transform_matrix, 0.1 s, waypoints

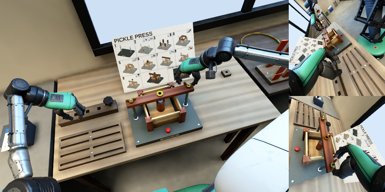R 522 -57 190, 0 0 -100, 62 78 0, 41, tips 10 20 124, 23 76 125, 6 77 126, -10 40 66, -21 39 60. L 490 424 197, 0 0 -100, 2 100 0, 19, tips 15 -30 125, 24 -64 125, 7 -64 125, -9 -40 66, -22 -39 59. Base. Camera 70 183 796, 59 -6 -81, -24 -97 -10
right matrix: -0.783 0.622 0.002 0.522 0.622 0.783 -0.001 -0.057 -0.002 0.000 -1.000 0.190; gripper: 0.041; thumb: 0.010 0.020 0.124; index: 0.023 0.076 0.125; middle: 0.006 0.077 0.126; ring: -0.010 0.040 0.066; little: -0.021 0.039 0.060
left matrix: -1.000 0.022 -0.003 0.490 0.022 1.000 -0.003 0.424 0.003 -0.003 -1.000 0.197; gripper: 0.019; thumb: 0.015 -0.030 0.125; index: 0.024 -0.064 0.125; middle: 0.007 -0.064 0.125; ring: -0.009 -0.040 0.066; little: -0.022 -0.039 0.059
base: 0.000 0.000 0.000

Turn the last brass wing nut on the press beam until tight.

right matrix: -0.772 0.635 0.002 0.516 0.635 0.773 -0.002 -0.047 -0.003 0.000 -1.000 0.191; gripper: 0.047; thumb: 0.012 0.015 0.124; index: 0.023 0.077 0.125; ring: -0.010 0.041 0.065; little: -0.021 0.039 0.059
left matrix: -1.000 0.019 -0.001 0.490 0.019 1.000 -0.002 0.424 0.001 -0.002 -1.000 0.197; thumb: 0.015 -0.030 0.124; index: 0.024 -0.063 0.125; ring: -0.010 -0.040 0.065; little: -0.021 -0.039 0.059
